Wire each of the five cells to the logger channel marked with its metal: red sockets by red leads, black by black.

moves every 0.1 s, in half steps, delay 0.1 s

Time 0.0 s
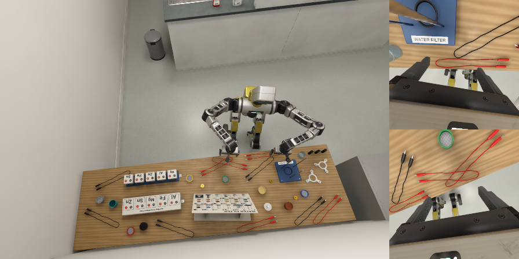C566 R546880365500600500400500510110e511837427 L644900370500600500400500510110e706856405

hold
R500496500 L500496500
R500486500e500486500 L500486500e500486500
R500470500e500470500 L500470500e500470500
R500458500e500458500 L500458500e500458500
R500450500e502454501 L500448500e498454499
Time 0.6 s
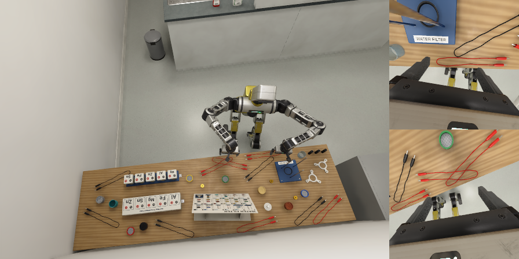C566 R546874365500600500400500510110e511832427 L644894370500600500400500510110e706851405

R500450500e502454501 L500448500e498454499
R500454500e500458500 L500454500e500456500
R500456500e500458500 L500458500e500456500
R500458500e500458500 L500458500e500458500
R500458500e500458500 L500458500e500458500
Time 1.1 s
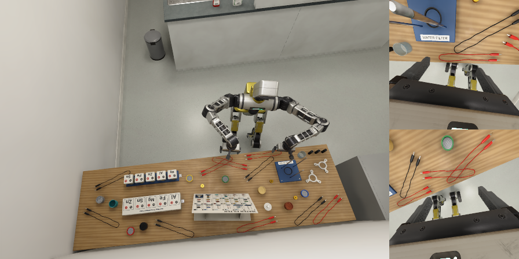C566 R546862365500600500400500510110e511820427 L644881370500600500400500510110e706839405

R500458500e500458500 L500458500e500458500
R500458500e500458500 L500460500e500458500
R500460500e500458500 L500460500e500458500
R500460500e500458500 L500460500e500460500
R500466500e498460499 L500464500e500462500
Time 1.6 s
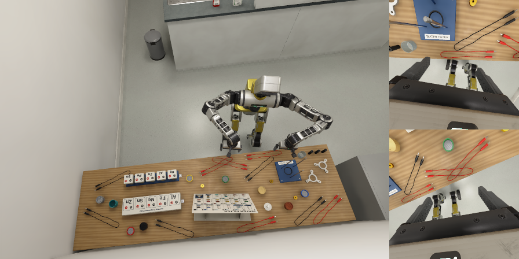C566 R546850365500600500400500510110e511809427 L644870370500600500400500510110e706828405

R500478500e496468499 L500478500e502470499
L500492500
hold
R500500500
hold
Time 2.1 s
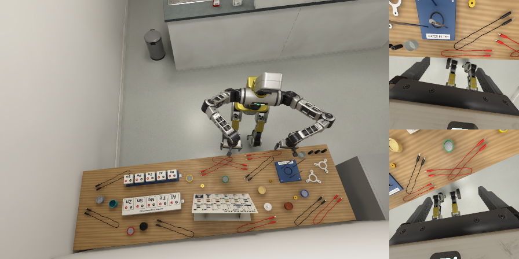C566 R546848365500600500401500510110e511805427 L644867370500600500400500510110e706824405

hold
B500500501
B502500506
B504500514
B507500524
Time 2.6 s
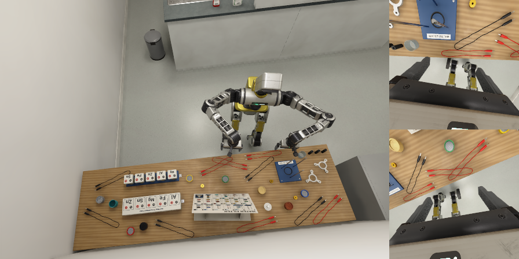C566 R548848364500600500400500508110e512805425 L646867370500600500400500508110e707824406

R502500499 B510500534
L502500501 B513501543
B515501550
B517501557
L502500501 B519501564
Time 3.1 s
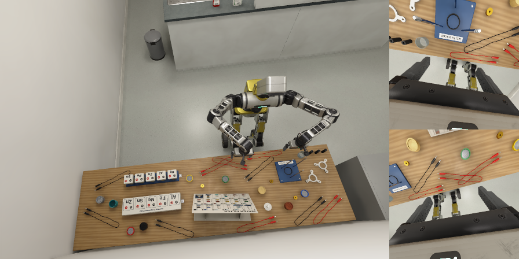C566 R568848348500600500400500492110e522805402 L664867370500600500400500492110e718824416

R501500498 B521501570
R502500499 B522501575
B523502579
B524502581
B524502583
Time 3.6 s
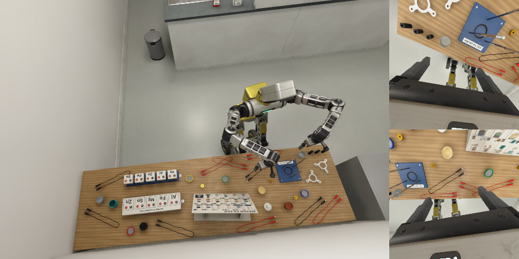C566 R607848330500600500406500465110e548805369 L693867378500600500407500464110e733824437

B524502583
B524502583
B524502581
B524501579
B522501575
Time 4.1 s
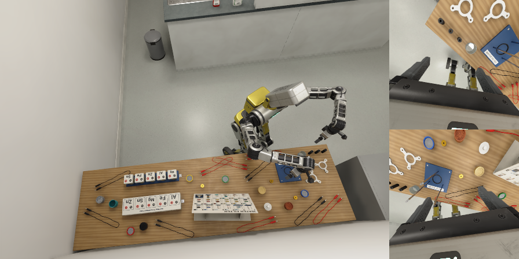C566 R654848323500600500421500438110e585805343 L721867395500600500422500438110e741824463

B521501570
B519502564
B517501558
B514501550
B512500542
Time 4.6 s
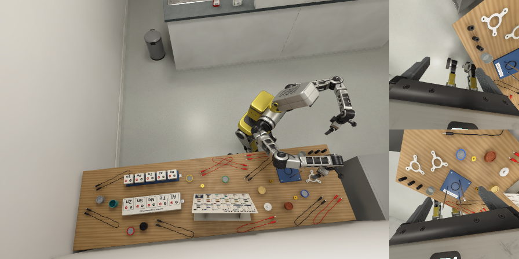C566 R689848328500600500438500422110e617805332 L738867413500600500438500422110e742824484

B510500534
R498500499 L499500498 B508500525
B505500516
R496498499 B502500508
B500500510
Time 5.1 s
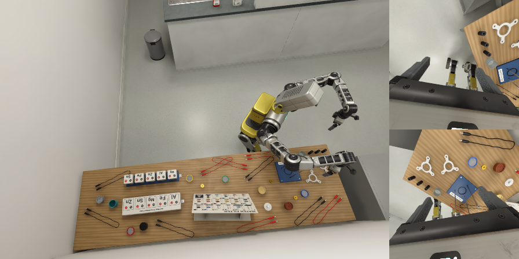C566 R701848331500600500444500417110e629805329 L743867420500600500445500417110e741824491

B500500521
B500500538
R503502503 B500500553
R503500503 L501500502 B500500564
B500500570
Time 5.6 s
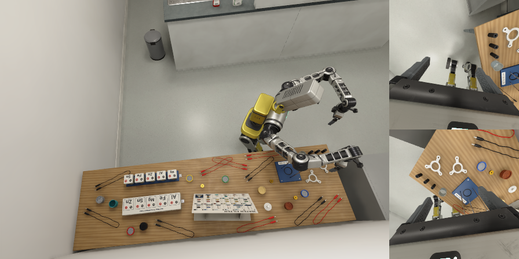C566 R716848343500600500457500410110e646805330 L745867437500600500458500409110e732824507

R502500501 B500500572
B500500569
B500500562
B500500551
B500500537
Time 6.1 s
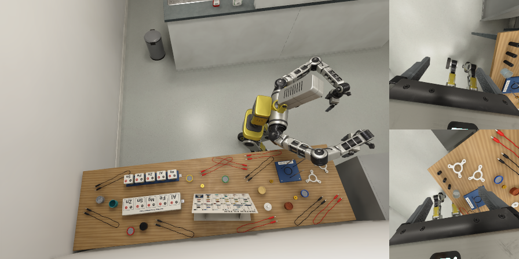C566 R737848367500600500480500402110e672805338 L743867465500600500480500402110e714824530

R499500498 B500500521
hold
R497500495 L501500496
R499500498
hold
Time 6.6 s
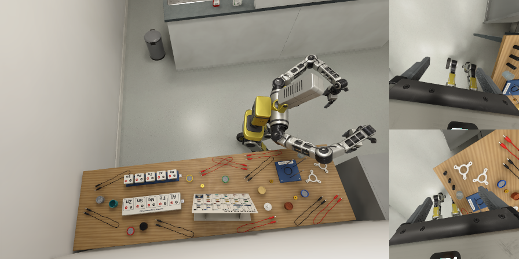C566 R740848370500600500484500401110e676805339 L742867469500600500484500401110e711824533

hold
hold
hold
R493512488516510502460
R485526473535520508460
R475538456549530510460
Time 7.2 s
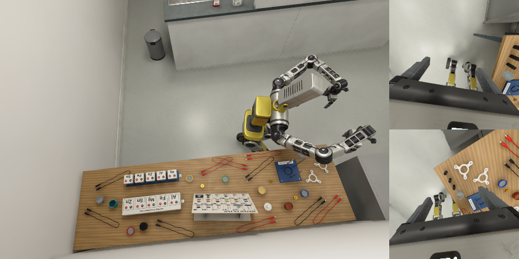C566 R739849369499600508479507403083e673808334 L742867469500600500484500401110e711824533

R473540449557536512460
R471540442556544516465
R474538437553548517500
R474536430548552520500e438552453
R471534425543556523500
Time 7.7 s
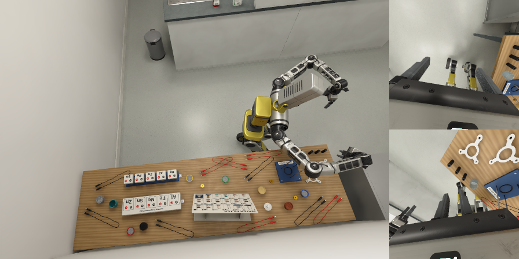C566 R732860354500584555443545431024e659825318 L742867469500600500484500401110e711824533

R471536419539558524500
R470538415535560524500
R467536410530560525500
R464536407528560527500
R461536402525562528500
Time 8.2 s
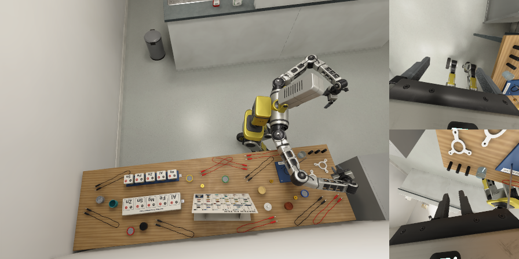C566 R723869332521563575410543488024e641837311 L742867469500600500484500401110e711824533

R458536399523564529500
R453534395519564528500
R449534392515566529500
R444534389513566529500
R442538388511564528500
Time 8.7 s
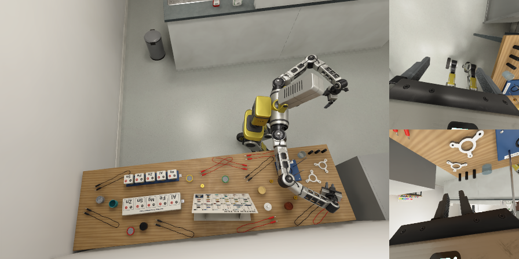C566 R711878304548559565414515549024e625844311 L742867469500600500484500401110e711824533

R450554405506554523500
R463574431503540518500
R480590461501522511500
R492594485501508504500
R499584498500502500500
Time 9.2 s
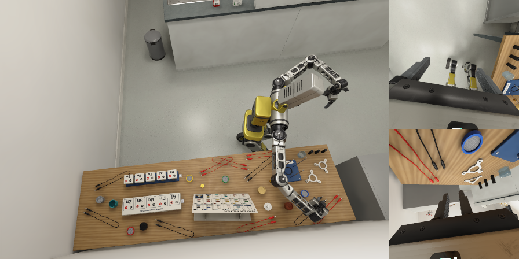C566 R701896285559564549437500578024e622846311 L742867469500600500484500401110e711824533

R499568498
R500538500
hold
R500500500
hold
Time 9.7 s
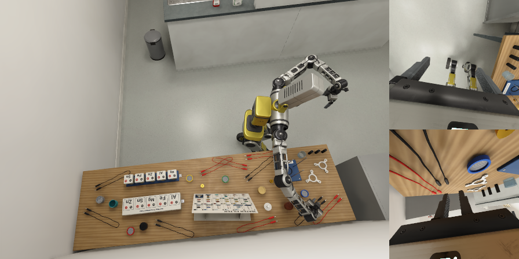C566 R700908285560564548437500578024e625846311 L742867469500600500484500401110e711824533

hold
hold
R524514509500502500500
R548530516500506500500
R564540522500506500500
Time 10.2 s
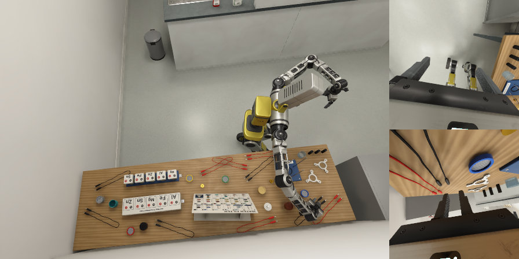C566 R705911287561564547439500579024e629846310 L742867469500600500484500401110e711824533

R564540522500508500500
R551536519e536516504
R532532513500504500500
R520530510
R514526508
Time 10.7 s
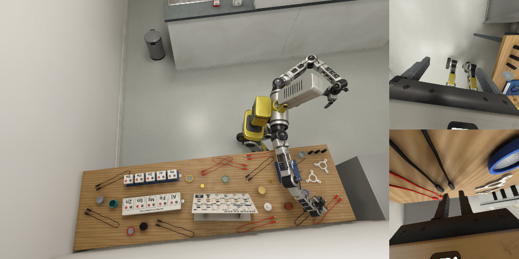C566 R717920291563564545442500582024e638849311 L742867469500600500484500401110e711824533

R507518504
hold
R500500500
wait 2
R500504500
R500508500
